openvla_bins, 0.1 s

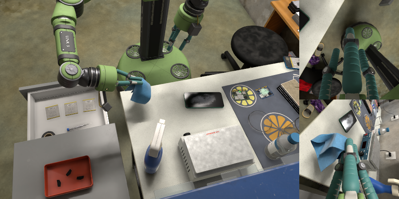R -38 -62 803, 88 5 46, 42 -53 -74, 4. L 90 -201 845, -30 55 78, -94 -31 -15, 46. Camera 1051, 5 -51 -86

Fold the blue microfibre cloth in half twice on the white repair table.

128 128 128 128 128 128 0 128 128 128 128 128 128 114
